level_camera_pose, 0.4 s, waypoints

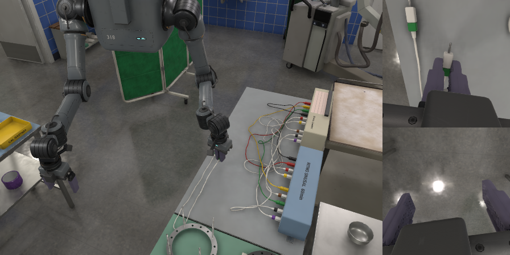R -522 895 724, 0 100 0, -98 0 19, 94. L 100 942 909, 8 99 11, 78 0 -62, 11. Base. Camera 996, -2 65 76, 100 3 0
R369724431500600500402500519094 L525736477508599511578500438011 B500500500

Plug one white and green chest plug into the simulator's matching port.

L545732466512599505540500408000
